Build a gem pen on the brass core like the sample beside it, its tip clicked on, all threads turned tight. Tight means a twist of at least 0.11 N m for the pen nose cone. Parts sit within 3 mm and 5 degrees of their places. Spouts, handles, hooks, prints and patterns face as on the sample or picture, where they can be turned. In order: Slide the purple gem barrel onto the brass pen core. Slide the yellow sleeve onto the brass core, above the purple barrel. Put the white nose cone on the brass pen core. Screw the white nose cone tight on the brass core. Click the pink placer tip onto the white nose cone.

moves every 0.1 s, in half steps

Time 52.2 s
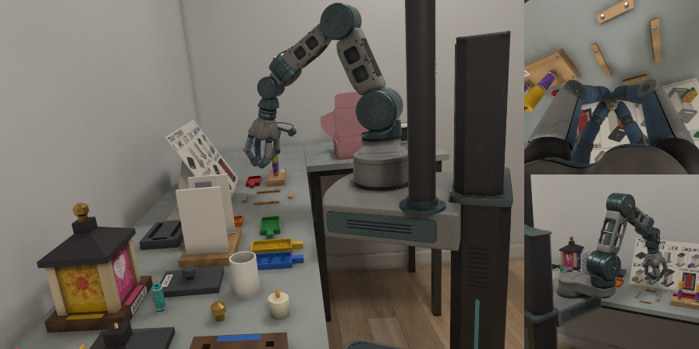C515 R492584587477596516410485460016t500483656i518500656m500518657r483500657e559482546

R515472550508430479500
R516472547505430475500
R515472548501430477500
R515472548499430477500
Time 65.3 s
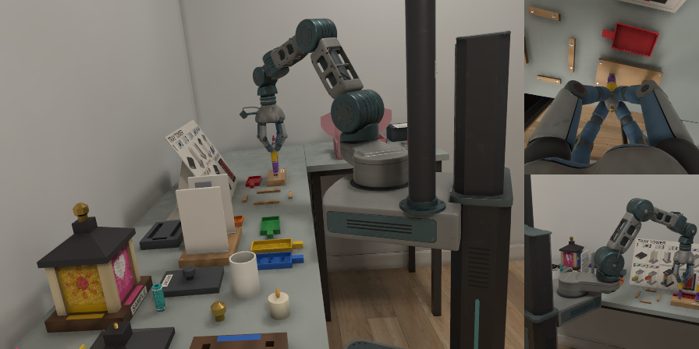C515 R504579618500600500569500573015t500484657i517500657m500518657r483500657e544488564

R500500500500610500500e498498499
R500500500500610500500
R502500499500610500500
R498500499500610500500
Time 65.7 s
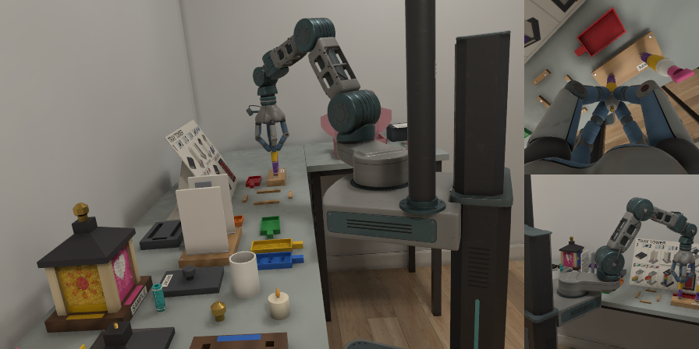C515 R504579618500600500600500501015t500484657i517500657m500518657r483500657e542487563

R499498498500608500500
R500498500500602500500
R500500500500566500500
hold
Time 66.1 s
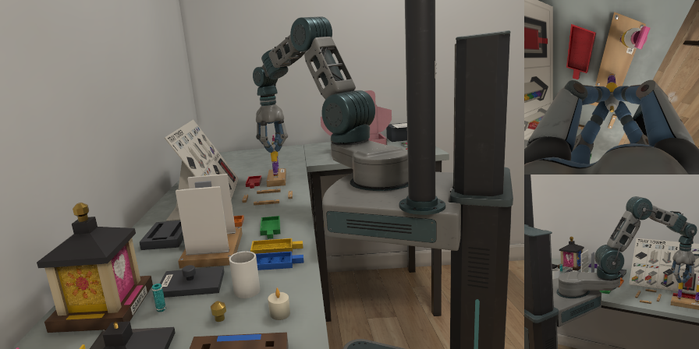C515 R503579618500600500584500445015t500484657i517500657m500518657r483500657e540487562

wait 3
Rt500504498i493500497m500492496r507500497
Rt500499500i499500500m500499500r500500499
Rt500498500i502500500m500502500r498500500
Rt500496500i504500500m500504500r496500500
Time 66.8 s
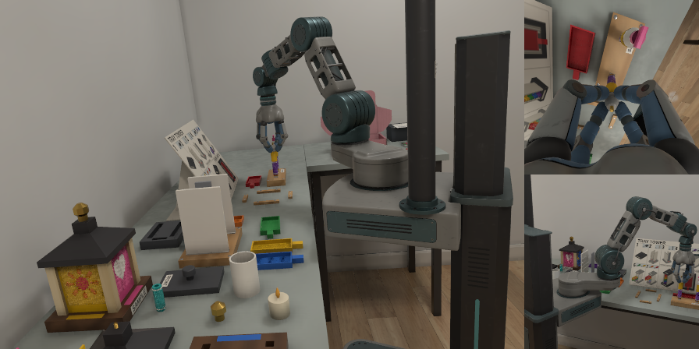C515 R504579618500600500584500445019t500481657i519500657m500519657r481500657e540487562

Rt500496500i505500500m500505500r496500500
hold
Rt500497500
Ri502500500r498500500
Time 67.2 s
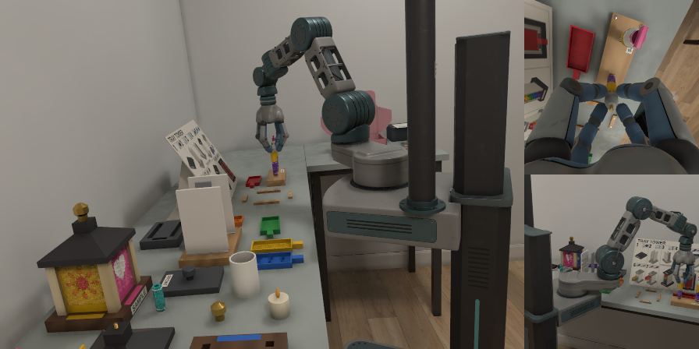C515 R504579618500600500584500445027t500477657i523500657m500524657r477500657e540487562

R500498500500476500500m500501500
R500498500500434500500e512504505
R500500500500404500500t500499500
R502500499500392500500
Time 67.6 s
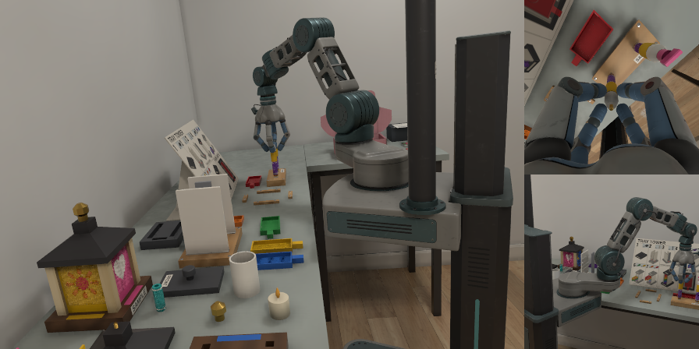C515 R504579618500600500600500493029t500476657i524500657m500524657r476500657e542487563

R500500500500390500500
R498500501500390500500
R501500502500392500500
R500500500500392500500
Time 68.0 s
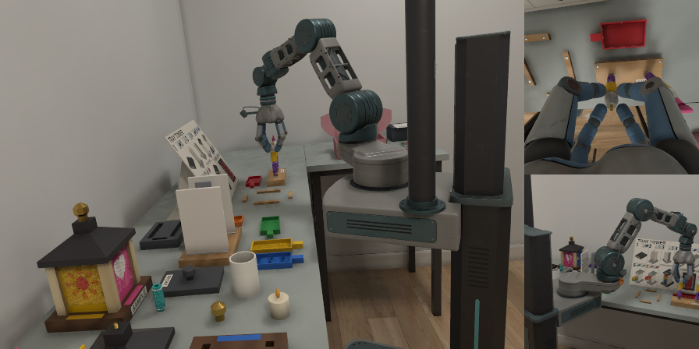C515 R504579618500600500575500567030t500476657i524500657m500524657r476500657e543488564

R499500498500390500500
R500500500500390500500e514506506
R500500500500392500500
R502500499498392501500
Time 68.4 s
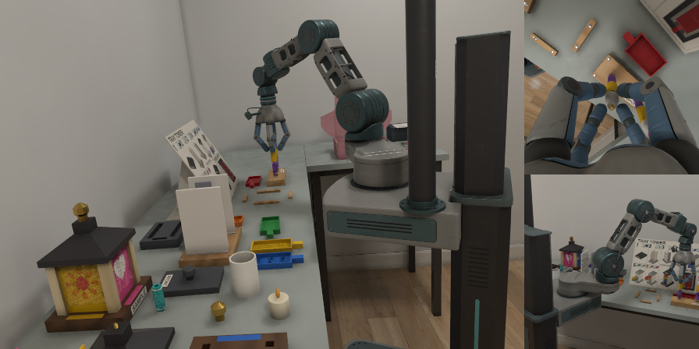C515 R504579618500600500504500600030t500476657i524500657m500524657r476500657e545489565

R498500499498390501500
R500500500500390500500
R502500499500390500500
R500500500500392500500
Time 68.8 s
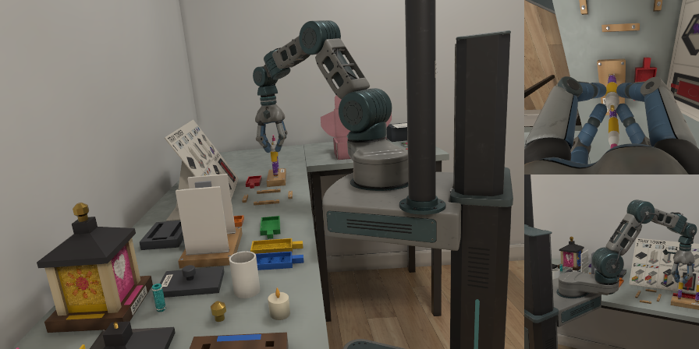C515 R504579618500600500431500572030t500476657i524500657m500524657r476500657e546490565

R498500501500392500500
R500500500500390500500e509510503
R502500499500390500500
R500500500500392500500
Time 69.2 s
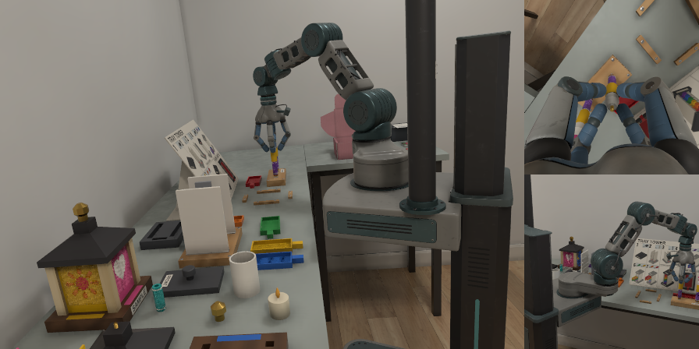C515 R504579618500600500400500500030t500476657i524500657m500524657r476500657e548491566

R498500501500392500500
R500500500500390500500
R502500499500390500500
R500500500500390500500
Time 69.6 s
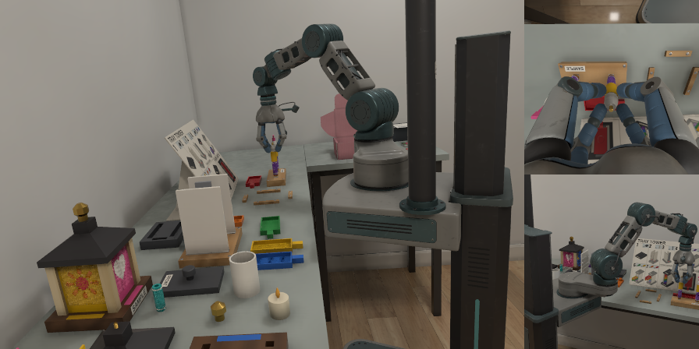C515 R504579618500600499430500428030t500476657i524500657m500524657r476500657e548492566

R498500501500392500500
R500500500501392502500
R499500498501390502500e509508502
R500498500502390499500
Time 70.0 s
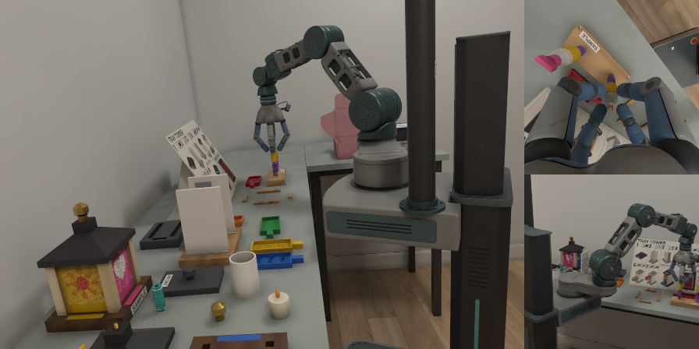C515 R504579618500600500503500400030t500476657i524500657m500524657r476500657e549493567

R500498500502414499500
R500500500500458500500
hold
hold
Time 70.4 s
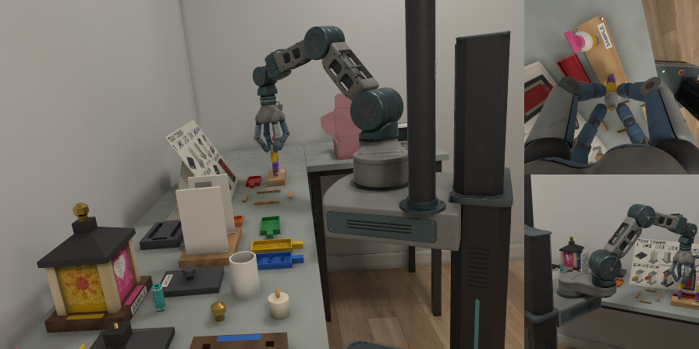C515 R504579618500600500531500405030t500476657i524500657m500524657r476500657e550494566

hold
Rt500505500i496500500m500495500r505500500
Rt500509500r509500500
R499500498t500506500i496500500m500495500r504500500
Rt500504500i496500500m500495500r504500500
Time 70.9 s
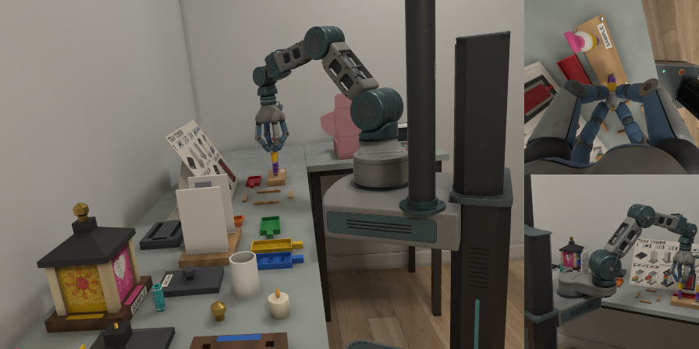C515 R504579618500600500531500405019t500482657i521500657m500520658r482500657e550494566

Rt500499500i496500500m500499500r499500500
Ri498500500
Rt500504499i495500498m500493497r505500498
Rt500508497i490500495m500488494r511500495
R500500500500506500500m500488494r511500495
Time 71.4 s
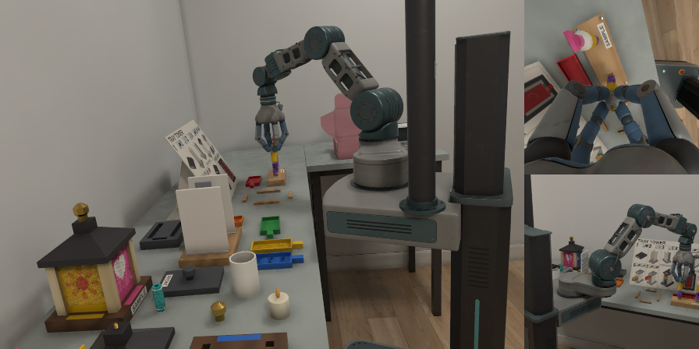C515 R504579618500600500530500405016t500483657i518500657m500518657r483500657e550494566

R500498500500544500500
R500498500500584500500t500506497i491500495
R500498500500606500500i490500495m500488495r511500495
R500498500500610500500t500508496i488500494m500487493r512500494e498498501
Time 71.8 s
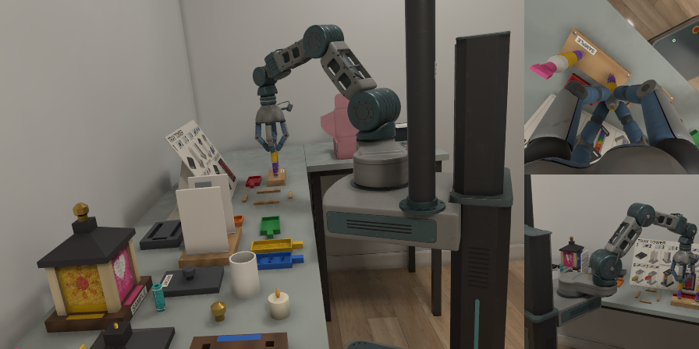C515 R504579618500600500471500404016t500483657i518500657m500518657r483500657e549493566

R498500501500610500500i487500493m500485492r514500493
R500500500500608500500t500509495
R499500498500608500500
R500500500500610500500
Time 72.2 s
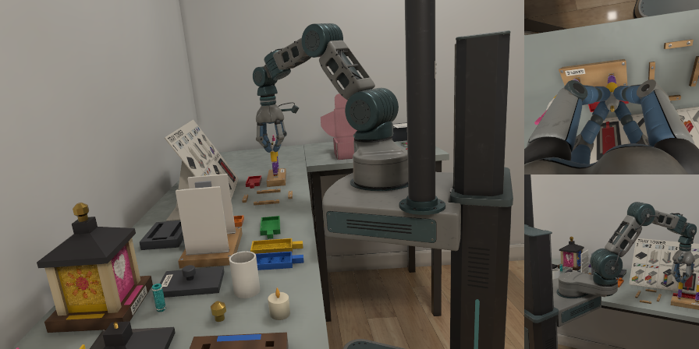C515 R503579618500600500411500454015t500484656i518500656m500518657r483500657e548492566

R500498500500610500500
R500498500500610500500e498500501
R500500500500610500500
R502500499498610501500
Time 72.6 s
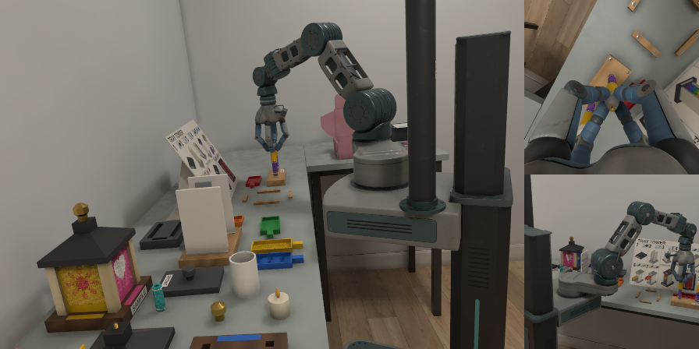C515 R504579618500600500405500532015t500484656i518500656m500518657r483500657e548491566

R500500500498608501500
R500500500500608500500
R500500500500610500500
R499500498500610500500
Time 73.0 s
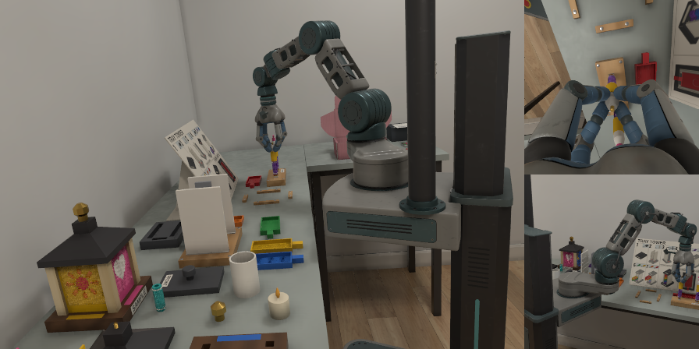C515 R503579618500600500457500590015t500484656i518500656m500518657r483500657e546490565

R499500498500610500500
R500500500500610500500e498498499
R500500500500608500500
R500500500500608500500
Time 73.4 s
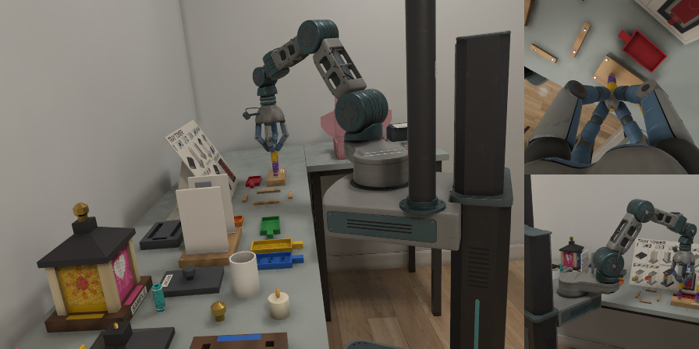C515 R504579618500600500535500594015t500484656i518500656m500518657r483500657e545489565

R498500501500610500500
R500500500500610500500
R502500499501610502500
R500498500501608502500
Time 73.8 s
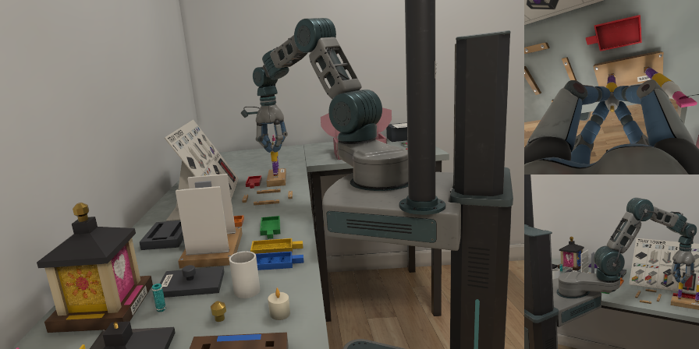C515 R504580618500600500592500540015t500484656i518500656m500518657r483500657e543488564

R500498500500608500500e495498497
R500500500500610500500
R502500499500610500500
R499500498500602500500
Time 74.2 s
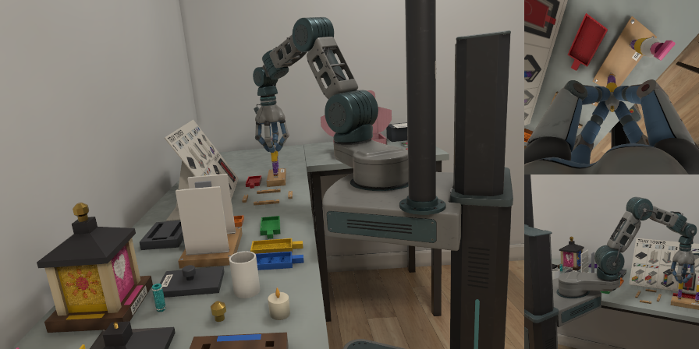C515 R504580618500600500593500462015t500484656i518500656m500518657r483500657e541487563

R498500501500564500500
R500500500500524500500
R500498500500504500500m501485493
Rm501485493
Rm501485493
